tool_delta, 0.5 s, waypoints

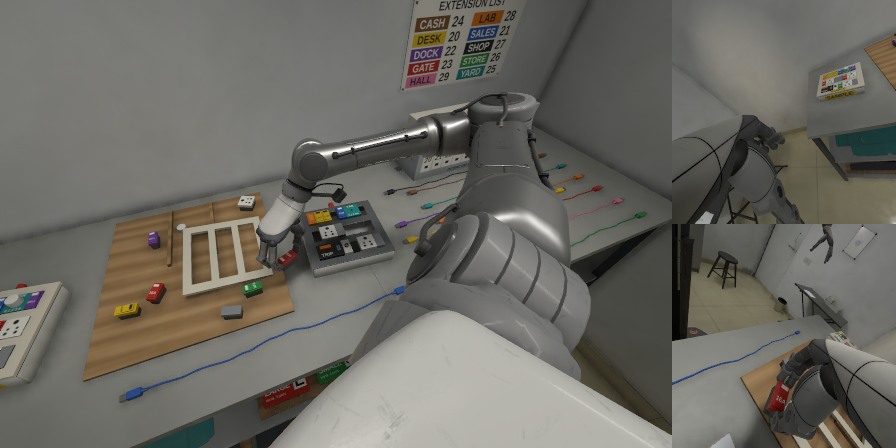R -114 529 407, 0 100 0, -70 0 -71, 41, tips 14 22 134, 26 78 135, 7 79 135, -11 46 60. L -622 333 -311, 0 100 0, 79 0 -61, 104, tips 9 10 133, 25 -112 135, 6 -113 135, -11 -113 131. Base. Head -52 46. Camera 643, 0 72 70, 100 0 0

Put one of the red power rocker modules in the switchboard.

R482448497501500569485t500511498i499495499m500495499r500500500 L500500500500500500500 B500500500 E501500
